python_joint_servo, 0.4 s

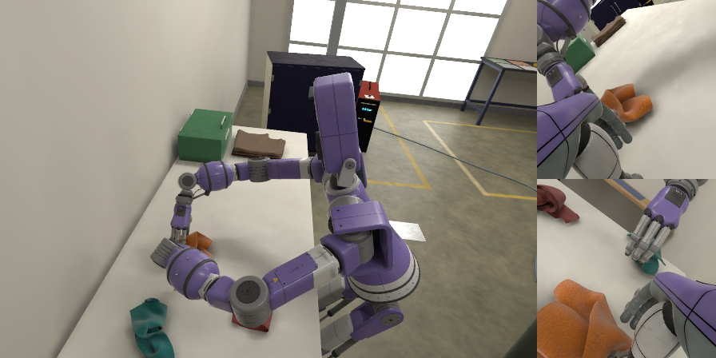R joints 96 23 -69 51 104 -71 -71, 610 -81 62, 0 4 -100, 3 100 4, 37, tips 15 21 124, 21 73 125, 4 73 125, -12 73 121. L joints 99 36 -78 73 109 -65 -67, 567 97 88, 7 -3 -100, 6 100 -3, 40, tips 15 -19 124, 21 -74 125, 4 -75 125, -12 -75 122. Torso joints 418. Base. Camera 318 872 991, -1 -84 -54, -99 -5 9
right.servo_j([1.672, 0.400, -1.204, 0.886, 1.809, -1.236, -1.232])
right.gripper.move(0.037)
right.move_thumb(0.015, 0.021, 0.124)
right.move_index(0.021, 0.073, 0.125)
right.move_middle(0.004, 0.073, 0.125)
right.move_ring(-0.012, 0.073, 0.121)
left.servo_j([1.732, 0.630, -1.363, 1.278, 1.904, -1.129, -1.171])
left.gripper.move(0.040)
left.move_thumb(0.015, -0.019, 0.124)
left.move_index(0.021, -0.074, 0.125)
left.move_middle(0.004, -0.075, 0.125)
left.move_ring(-0.012, -0.075, 0.122)
torso.move(0.418)
base.move(0.000, 0.000, 0.000)

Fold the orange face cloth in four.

right.servo_j([1.692, 0.469, -1.191, 1.016, 1.800, -1.255, -1.151])
right.move_thumb(0.015, 0.021, 0.125)
right.move_middle(0.005, 0.073, 0.124)
left.move_ring(-0.013, -0.074, 0.122)
